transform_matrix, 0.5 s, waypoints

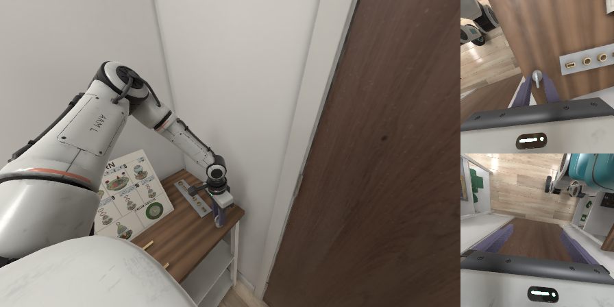R 295 -304 376, 0 0 -100, 0 100 0, 128. L 405 340 39, 0 0 -100, 23 97 0, 29. Base. Head 40 32. Camera 138 58 589, 65 55 -53, 64 -77 0
right matrix: -1.000 0.001 0.000 0.295 0.001 1.000 0.001 -0.304 0.000 0.001 -1.000 0.376; gripper: 0.128
left matrix: -0.973 0.230 -0.001 0.405 0.230 0.973 0.000 0.340 0.001 0.000 -1.000 0.039; gripper: 0.029
base: 0.000 0.000 0.000
head: 0.698 0.558

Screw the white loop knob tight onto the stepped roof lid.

left matrix: -0.973 0.230 0.001 0.406 0.230 0.973 -0.001 0.340 -0.001 -0.001 -1.000 0.036; gripper: 0.000
head: 0.697 0.559
